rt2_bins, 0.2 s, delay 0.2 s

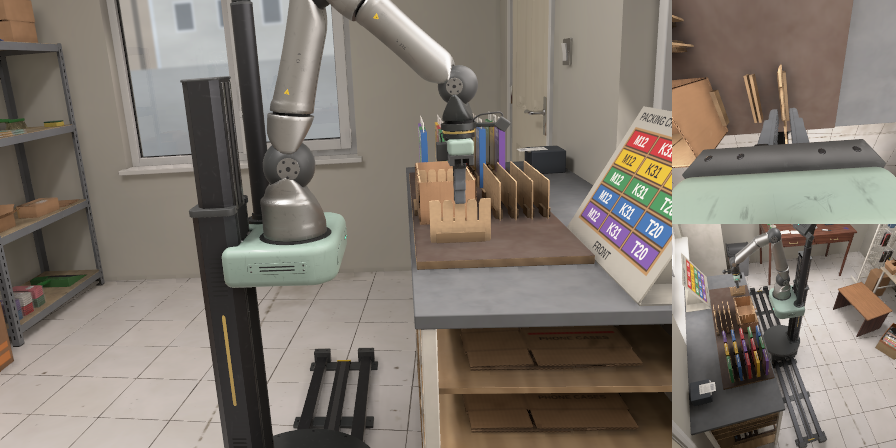R 405 -77 975, 0 0 -100, 1 -100 0, 16. Base. Camera 298 -1296 1251, -12 96 -25, 99 11 -7

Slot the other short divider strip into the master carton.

0 128 128 127 128 128 128 219 128 128 128
